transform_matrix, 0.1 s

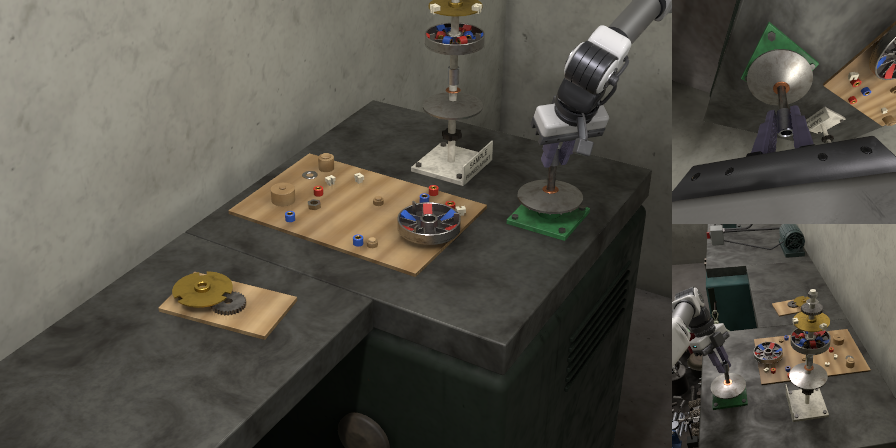R 565 -74 985, 21 -36 -91, 86 50 0, 20. Base. Camera 464 1569 1856, 25 -82 -52, -96 -27 -3
matrix: -0.458 0.864 0.210 0.565 0.785 0.504 -0.360 -0.074 -0.417 0.000 -0.909 0.985; gripper: 0.020
base: 0.000 0.000 0.000

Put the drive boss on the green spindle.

matrix: -0.458 0.864 0.210 0.565 0.785 0.503 -0.360 -0.074 -0.417 0.000 -0.909 0.979; gripper: 0.015
